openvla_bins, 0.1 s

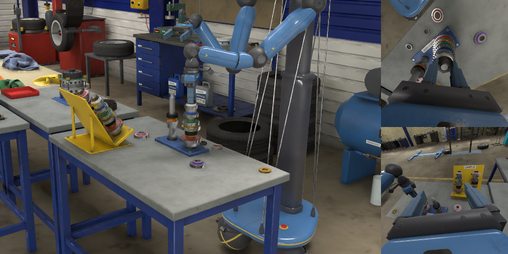R -87 -461 2558, -52 53 -67, -84 -17 52, 94. L 4 -127 2306, -1 96 29, -19 29 -94, 31. Base. Camera 815, 1 -95 -30

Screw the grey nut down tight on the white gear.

128 128 128 128 128 128 255 128 128 128 127 166 140 0 128 128 128
